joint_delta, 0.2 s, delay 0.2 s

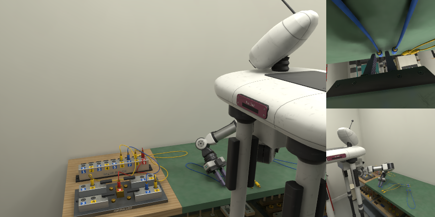R joints 43 98 -121 113 120 -95 40, 506 -11 20, -72 -26 -65, 34 -94 0, 26. Torso joints 667. Base. Camera -588 589 774, 93 -24 -29, -26 -96 -2

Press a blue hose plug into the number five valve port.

R498498498500496500498474 B500500500
